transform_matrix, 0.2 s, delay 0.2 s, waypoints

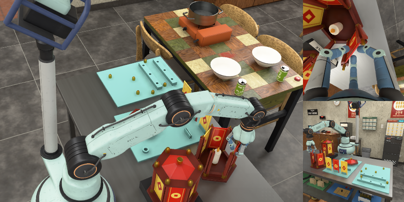R 645 -135 997, -2 0 -100, 44 -90 -1, 22, tips 0 -20 146, 16 10 147, -16 9 146. Base. Camera -242 -743 2186, 40 60 -69, 87 -49 8
matrix: 0.896 0.443 -0.019 0.645 0.444 -0.896 0.003 -0.135 -0.015 -0.011 -1.000 0.997; gripper: 0.022; thumb: 0.000 -0.020 0.146; index: 0.016 0.010 0.147; middle: -0.016 0.009 0.146
base: 0.000 0.000 0.000

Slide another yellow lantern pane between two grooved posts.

matrix: 0.896 0.443 -0.019 0.647 0.443 -0.896 0.003 -0.120 -0.015 -0.011 -1.000 1.065; gripper: 0.029; thumb: 0.000 -0.023 0.146; index: 0.019 0.011 0.147; middle: -0.019 0.011 0.147
